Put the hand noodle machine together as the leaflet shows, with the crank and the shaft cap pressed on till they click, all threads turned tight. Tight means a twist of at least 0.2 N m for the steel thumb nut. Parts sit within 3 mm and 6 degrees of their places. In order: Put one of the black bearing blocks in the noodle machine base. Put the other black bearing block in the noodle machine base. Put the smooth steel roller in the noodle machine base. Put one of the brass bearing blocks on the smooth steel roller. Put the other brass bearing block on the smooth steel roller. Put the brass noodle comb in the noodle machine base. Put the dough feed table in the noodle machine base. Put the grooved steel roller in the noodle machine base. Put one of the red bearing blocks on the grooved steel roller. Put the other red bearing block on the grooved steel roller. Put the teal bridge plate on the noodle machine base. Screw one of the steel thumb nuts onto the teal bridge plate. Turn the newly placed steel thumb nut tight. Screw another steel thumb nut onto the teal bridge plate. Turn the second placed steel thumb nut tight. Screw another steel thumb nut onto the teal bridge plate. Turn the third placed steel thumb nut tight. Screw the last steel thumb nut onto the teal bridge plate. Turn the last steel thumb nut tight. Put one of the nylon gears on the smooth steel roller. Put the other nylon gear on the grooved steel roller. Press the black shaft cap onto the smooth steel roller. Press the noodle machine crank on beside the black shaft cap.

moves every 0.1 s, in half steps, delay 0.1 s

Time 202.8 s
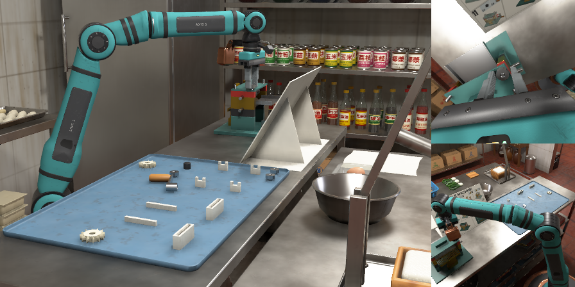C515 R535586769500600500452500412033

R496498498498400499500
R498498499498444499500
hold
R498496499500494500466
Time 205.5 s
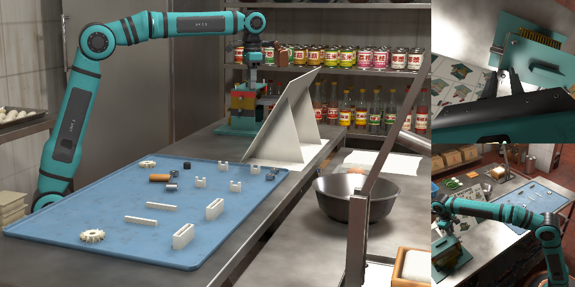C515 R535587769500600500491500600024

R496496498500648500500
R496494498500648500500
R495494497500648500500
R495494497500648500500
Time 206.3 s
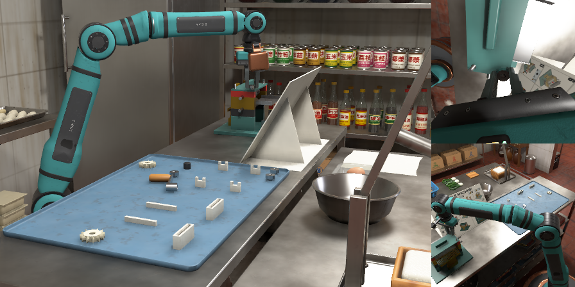C515 R535587770501600500600499499024

R495494497499648502500
R492494498501640503500
R492494498501602503500
R492494498502558501510
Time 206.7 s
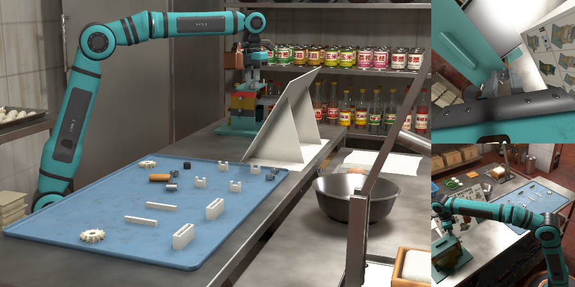C515 R535587770501600500567499426024

hold
hold
hold
R500500500499492502500
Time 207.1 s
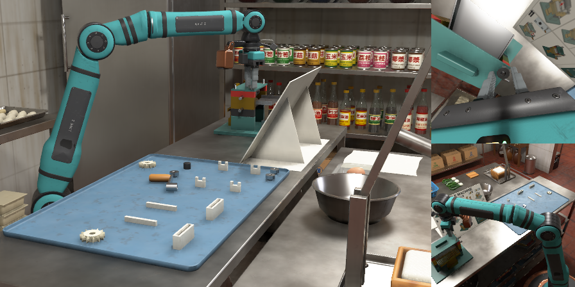C515 R534586769501600500546500411034

R498498499500454500500
R498496499500408500500
R496496498500374500500
R498496499498358499500
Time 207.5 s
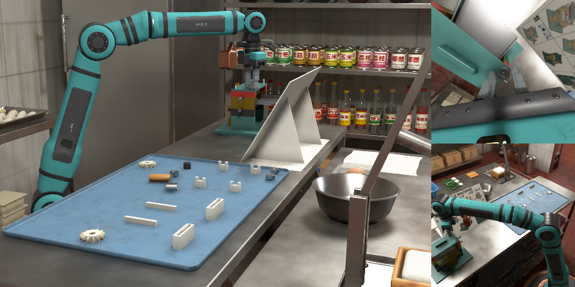C515 R535586769500600500564500423034

R497498501498354499500
R497498501498352499500
R496496498500352500500
R496496498500352500500
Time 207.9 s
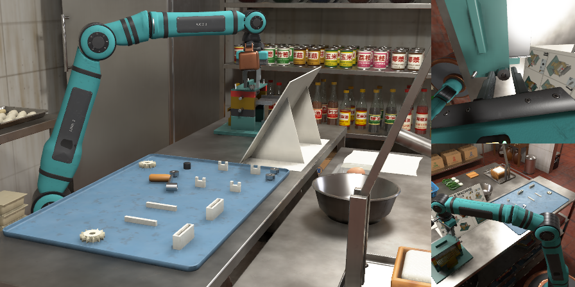C515 R535586770500600500600500493034

R496496498500352500500
R496498498501352498500
R498498499501352498500
R496496498501352498500
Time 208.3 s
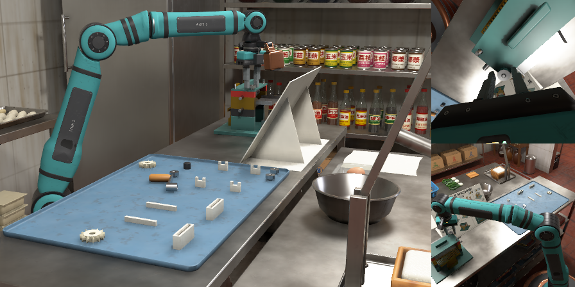C515 R535586769500600500572500569034

R498496499500352500500
R496496500500352500500
R498498499500354500500
R496498498500354500500
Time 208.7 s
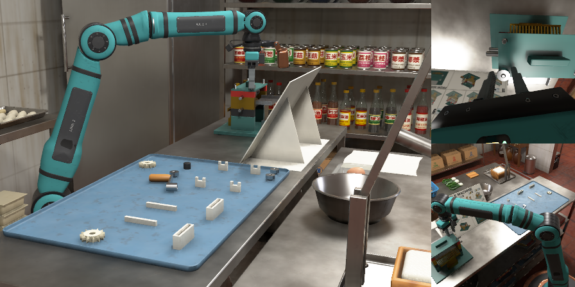C515 R535586769500600500497500600034

R496496498501352498500
R496496498500352500500
R498496499500352500500
R498498499500352500500
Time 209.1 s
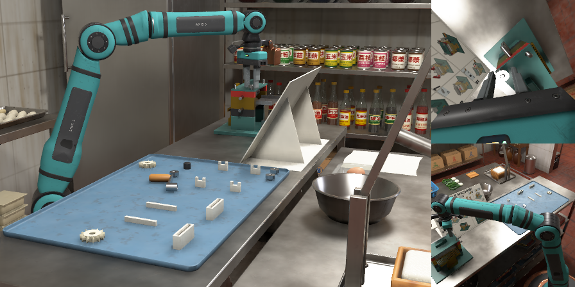C515 R535586769500600500424501565034

R498498499500352500500
R496496498500352500500
R498496499500352500500
R498496499499352502500
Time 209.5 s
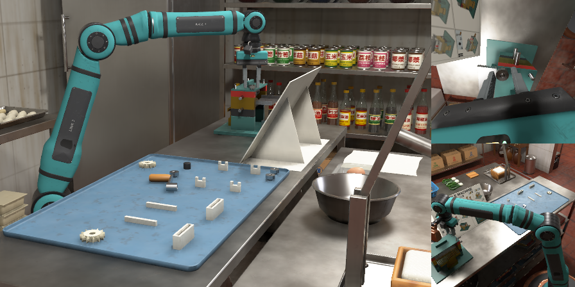C515 R535586769501600500401501487034

R498498499499352502500
R497498501499352502500
R496498500500352500500
R496496500500360500500
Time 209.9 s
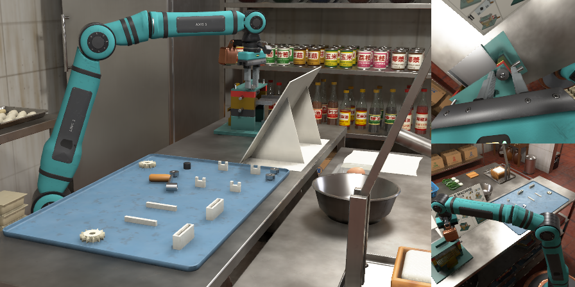C515 R535586769500600500443500418034

R496496498500400500500
R498496499500444500500
hold
R498498499500494500466
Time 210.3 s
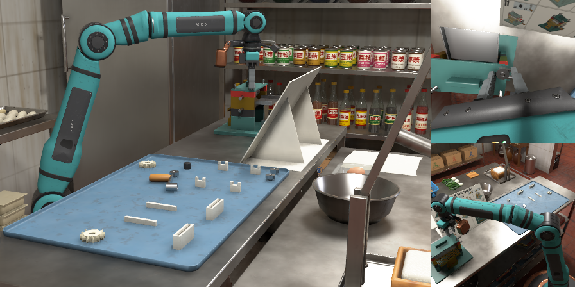C515 R535586769500600500502500400034

hold
hold
hold
hold
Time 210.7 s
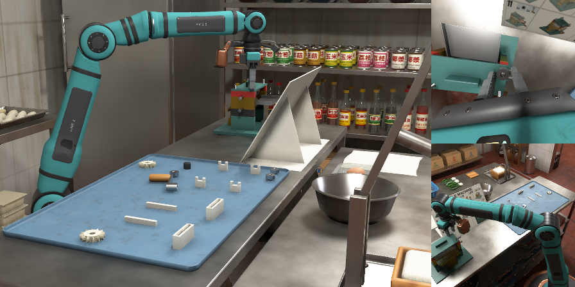C515 R535586769500600500505500400028

hold
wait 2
R496496498500546500500
R496496498500592500500
R496496498500628500500
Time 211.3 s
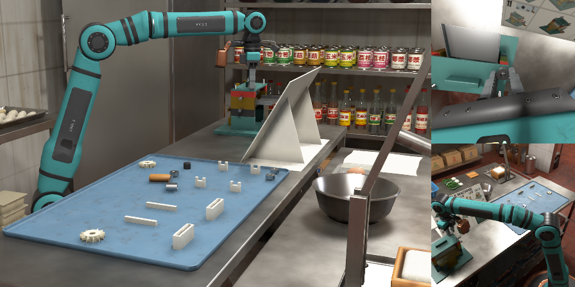C515 R535586769500600500500500400026

R496496498500642500500
R496496498500648500500
R496496498500648500500
R496496498500648500500
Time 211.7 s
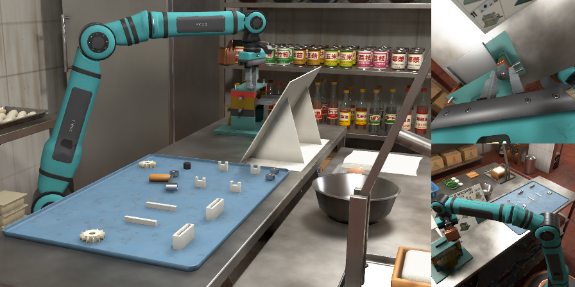C515 R535586770500600500432500427026

R495496497500648500500
R495496497500650500500
R495496497500650500500
R495496497500650500500
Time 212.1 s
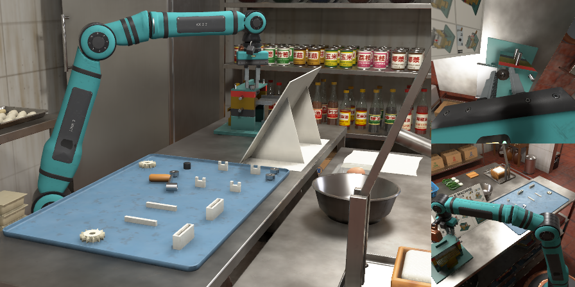C515 R535586770500600500400500501026

R493496496500648500500
R493496496500648500500
R493496496500648500500
R492496498500650500500
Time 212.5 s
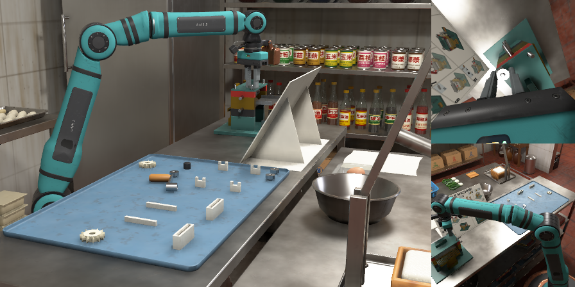C515 R535587770501600500434500575026

R492494498502650501500
R492494498502648501500
R492494498502648501500
R494494499499648502500
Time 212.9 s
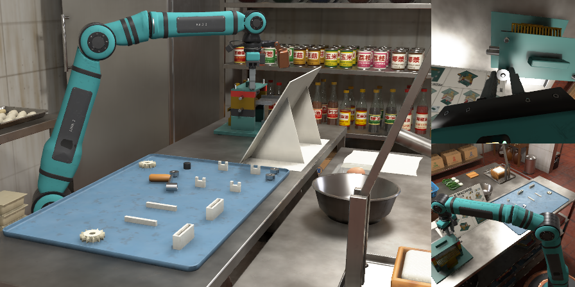C515 R535587769501600500512499599025

R496494498499650502500
R496494498499648502500
R496494498499648502500
R495494497500648500500
